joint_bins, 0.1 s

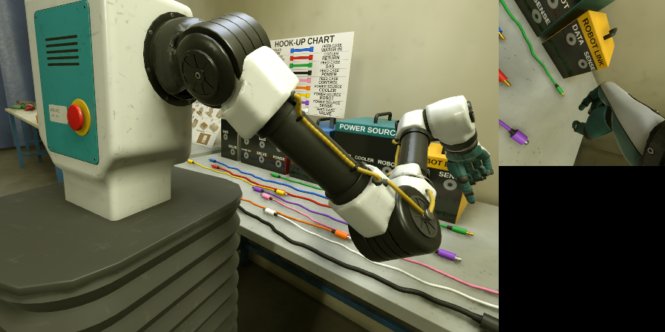R joints 25 41 97 18 -81 -4, 521 -531 142, -3 -42 -91, 100 -7 0, 13, tips 15 27 125, 15 66 126, 6 44 74, -10 40 66, -22 39 60. Torso joints 319. Base. Camera -285 -424 377, 81 51 -28, 54 -84 3

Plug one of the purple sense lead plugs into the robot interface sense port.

110 135 138 127 132 145 34 128 128 128 128 128 128 128 128 128 128 128 128 128 128 128 128 128 128 128
